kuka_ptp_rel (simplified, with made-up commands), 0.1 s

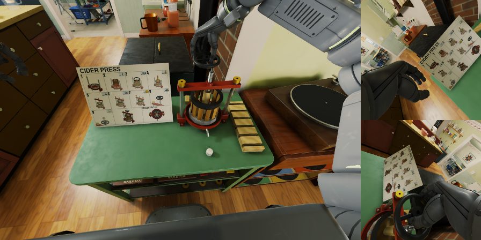R joints 107 44 -83 93 100 -71 6, 552 -123 330, 0 0 -100, 70 72 0, 53, tips 12 7 104, 18 72 105, 3 73 105, -11 69 102, -23 68 92. L joints 121 80 -91 101 95 -81 11, 480 399 341, 0 -1 -100, -98 20 0, 20, tips 12 -23 105, 20 -55 106, 5 -56 105, -8 -33 56, -18 -33 50. Torso joints 615. Base. Head -6 52. Camera 129 -7 539, 62 -6 -78, -10 -99 0

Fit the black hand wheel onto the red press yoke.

R: PTP_REL {A1 0.12, A2 0.40, A3 -1.21, A4 0.35, A5 0.18, A6 1.08, A7 -0.30}
R: GRIP(38.7)
L: PTP_REL {A1 -0.04, A2 0.03, A3 -0.03, A4 0.01, A5 -0.01, A6 0.06, A7 -0.02}
L: GRIP(20.3)
